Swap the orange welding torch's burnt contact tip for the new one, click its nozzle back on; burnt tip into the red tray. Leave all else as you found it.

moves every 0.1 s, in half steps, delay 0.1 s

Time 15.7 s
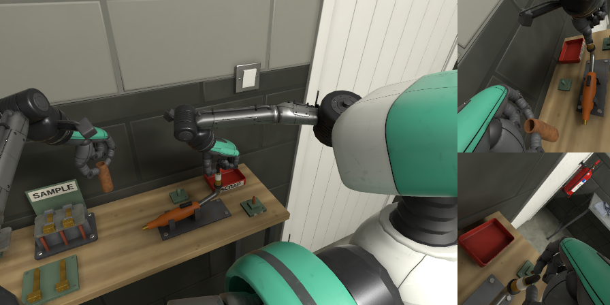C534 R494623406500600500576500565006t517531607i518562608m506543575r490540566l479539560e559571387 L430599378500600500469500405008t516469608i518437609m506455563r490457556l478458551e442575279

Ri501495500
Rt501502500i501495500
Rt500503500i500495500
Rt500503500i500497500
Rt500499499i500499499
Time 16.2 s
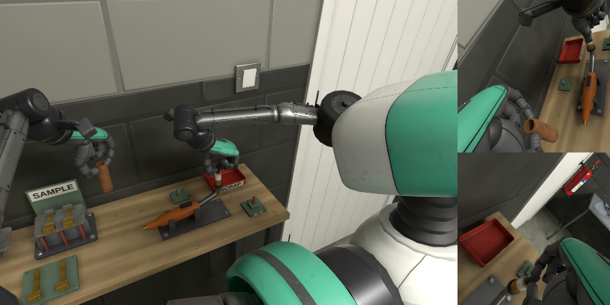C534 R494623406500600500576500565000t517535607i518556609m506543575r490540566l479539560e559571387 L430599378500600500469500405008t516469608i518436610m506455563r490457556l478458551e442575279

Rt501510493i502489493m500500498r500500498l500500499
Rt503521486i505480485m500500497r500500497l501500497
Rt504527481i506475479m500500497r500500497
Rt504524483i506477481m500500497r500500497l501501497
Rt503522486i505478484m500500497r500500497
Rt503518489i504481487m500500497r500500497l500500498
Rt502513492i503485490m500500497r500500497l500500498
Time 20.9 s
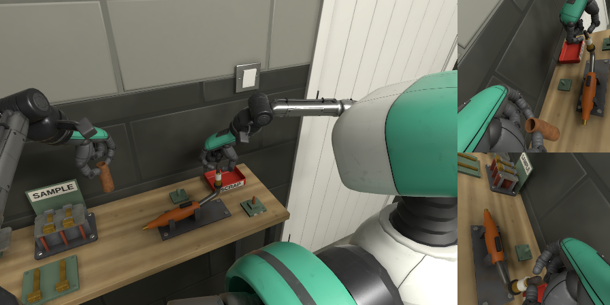C534 R493623407501600500407501536007t517531606i518562608m506545570r490541561l478540556e600579411 L430599378500600500469500405008t519469608i518437609m506455563r490457556l478458551e442575279

R504498500502622498500t500502500i500498500m500499502r500500502l500500504
R504498498502626498500t500504500i500495500m500500501r500500501
R503498496502628498500t500504500i500495500l500500501e394486454
R503500494502628498500t500503500i500495500e390476441
R501498494502628498500t501498500i501495500e395474430
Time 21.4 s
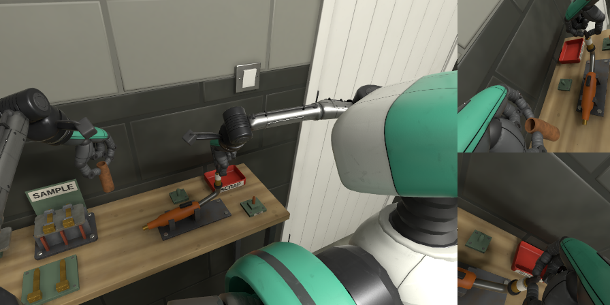C534 R494623407500600499483501599002t517534606i518559608m506543574r490540566l478539560e582574404 L430598378500600500469500405008t519469608i518437609m506455563r490457556l478458551e442575279

R502500496502628498500i501495500
R499500494500622498500t501501499i500499499e404500421
R501500492498584498500t501506498i501497497m500500498r500500498l500501498
R499496494500532498500t501508497i501495496m500500497r500500497l501500497
R504498500500464498500i502493495m500500497r500500497l501501497 Lt501473481
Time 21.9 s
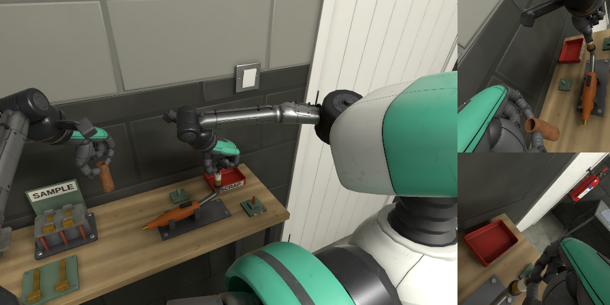C534 R493623407500600500574500567001t518534606i519556608m506544574r490540565l478539559e560571388 L430599378500600500469500405008t519469608i518437609m506455563r490457556l478458551e442575279

R502498502500408500500i501492496m500500497r500500497l501501497e563484553
R502496504498378500500t500505498i501493496m500500497r500500497
R500496504498372500500t500506497i501492496m500500497r500500497l500500498
R498496502500372500500t500507497m500500497r500500497l500500498e601486556
R498498502500372500500m500500497l500500498
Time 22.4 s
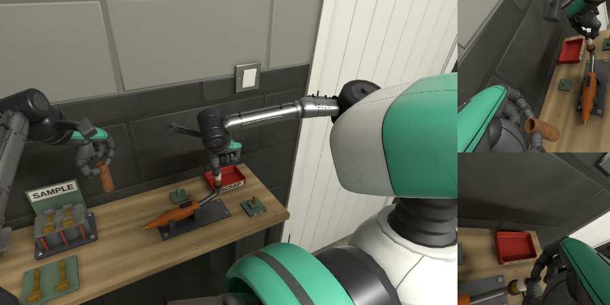C534 R494623407501600499513500599000t518535606i520555608m507544568r490540560l479540555e574568399 L430599378500600500469500405008t518469608i518437609m506455563r490457556l478458551e442575279

R496498500498370500500i500492495m500500497r500501498l500501498e602512544
R496500500498372500500i500491494m500500497l500501498
R496500500498378502500
R498500498498386502500i502491495m500501498r499501499l500501499e555544522
R498500498498394502500
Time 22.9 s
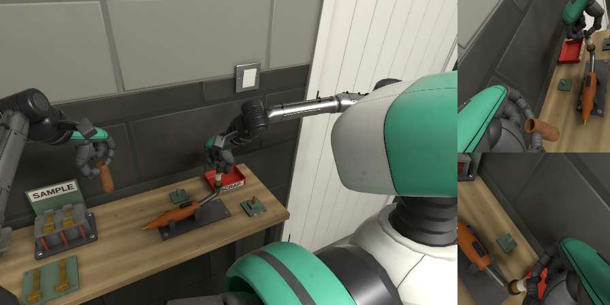C534 R493623408501600501418501557000t518535606i519555608m507544564r490541557l478541552e597572409 L430599378500600500469500405008t518469608i518437609m506455563r490457556l478458551e442575279

R498500498498396500500
R498500496498396500500r500501499
R498500496498394500500
R497500494498390500500
R499500494500382500500
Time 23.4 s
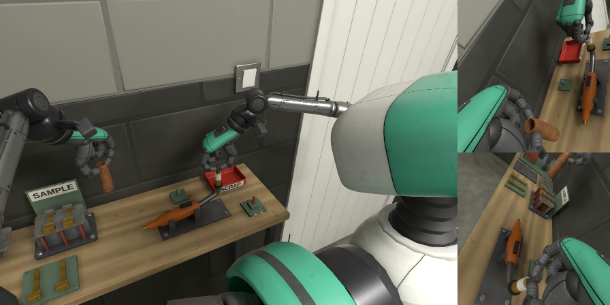C534 R492623407500600501405500470000t518535606i519555608m507545563r490543556l478542551e597585411 L430599378500600500469500405008t518469608i518437609m506455563r490457556l478458551e442575279

R499500494500378500500
R501500494500408500500
R502500496500454500500
R502498498t500509496
hold
